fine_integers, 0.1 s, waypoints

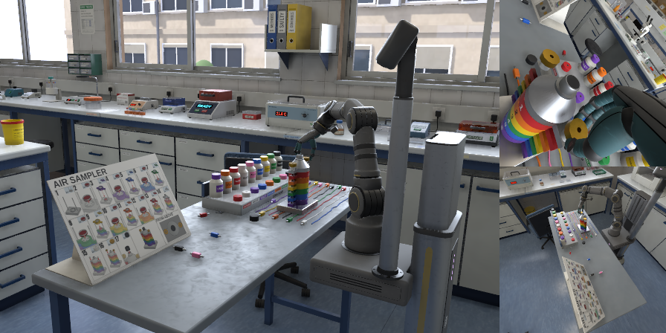R 389 -234 196, -1 0 -100, 85 53 -1, 22, tips 11 22 104, 18 57 105, 3 56 105. Base. Camera -365 1462 606, 50 -83 -24, -86 -52 1
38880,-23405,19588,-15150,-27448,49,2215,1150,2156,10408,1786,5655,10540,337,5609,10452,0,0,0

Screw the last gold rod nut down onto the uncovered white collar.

38893,-23272,19574,-24607,-19429,61,657,1528,4058,9809,1677,4346,10139,337,5109,10352,-6,-10,-1
